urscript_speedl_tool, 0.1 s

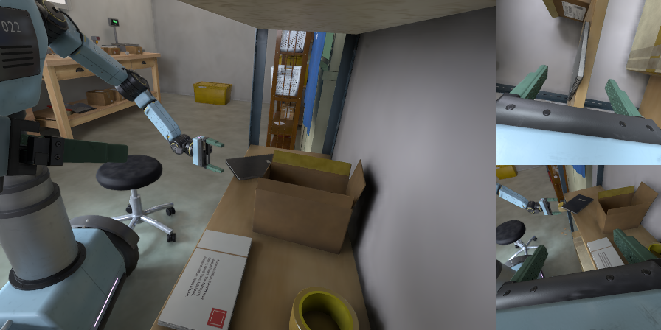R -197 129 282, 40 39 83, 91 -12 -39, 110. L -82 405 867, 84 1 -55, 0 100 1, 96. Camera 1041, 3 44 90, 100 -6 0

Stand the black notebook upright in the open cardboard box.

speedl(in_tool([0.000, 0.000, 0.000, 0.00, 0.00, 0.00]), a=5) # right
rq_move(0) # right
speedl(in_tool([0.005, 0.011, 0.071, 0.09, 0.00, 0.00]), a=5) # left
rq_move(125) # left
